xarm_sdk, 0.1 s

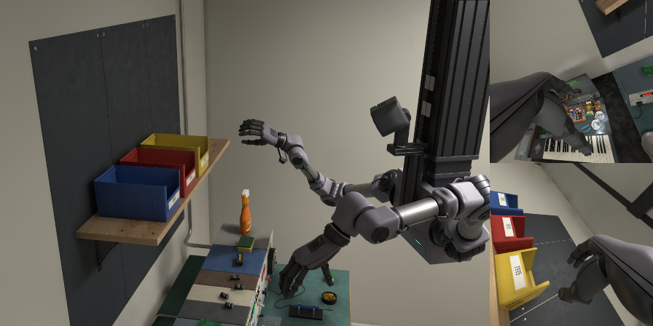R 597 -452 124, 96 -27 -10, 25 59 77, 50, tips 15 14 124, 23 79 125, 5 80 126, -14 80 122, -35 80 109. L 592 424 17, 0 0 -100, -100 0 0, 96, tips 15 12 123, 26 -105 124, 5 -106 125, -16 -106 122, -40 -102 103. Base. Camera 920 1400 705, -16 -92 -35, -98 17 0
right.set_servo_cartesian([597.1, -451.7, 124.0, 97.6, 39.4, 79.2])
right.set_gripper_position(445)
right.move_thumb(15.0, 14.1, 124.3)
right.move_index(23.4, 79.0, 125.2)
right.move_middle(5.0, 79.6, 125.8)
right.move_ring(-13.7, 79.7, 121.8)
right.move_little(-34.9, 79.6, 109.5)
left.set_servo_cartesian([592.5, 424.5, 16.8, -180.0, 0.1, -90.0])
left.set_gripper_position(850)
left.move_thumb(15.0, 12.0, 123.1)
left.move_index(25.9, -105.4, 124.4)
left.move_middle(5.0, -106.2, 125.3)
left.move_ring(-16.1, -106.3, 121.7)
left.move_little(-39.7, -102.0, 103.2)
base.move(0.0, 0.0, 0.0)

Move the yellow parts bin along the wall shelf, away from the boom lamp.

right.set_servo_cartesian([615.5, -448.8, 120.8, 104.1, 31.5, 81.4])
right.set_gripper_position(443)
right.move_thumb(14.5, 13.8, 123.9)
right.move_index(23.3, 79.3, 125.0)
right.move_middle(5.0, 79.8, 125.9)
right.move_ring(-14.1, 79.2, 121.7)
right.move_little(-34.7, 79.5, 109.5)
left.set_servo_cartesian([592.4, 424.5, 16.7, -180.0, 0.0, -90.0])
base.move(0.0, 0.1, 0.0)
